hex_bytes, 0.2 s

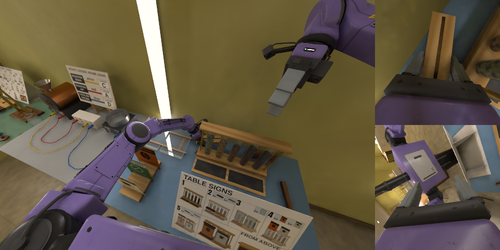R 211 187 236, -47 69 -55, 51 72 47, 82. L 115 689 511, 59 81 5, 8 1 -100, 64. Base. Camera 1475, 0 73 68, 100 0 0

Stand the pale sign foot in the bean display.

80080080080080080020B9187CA6028008008006DB800800800
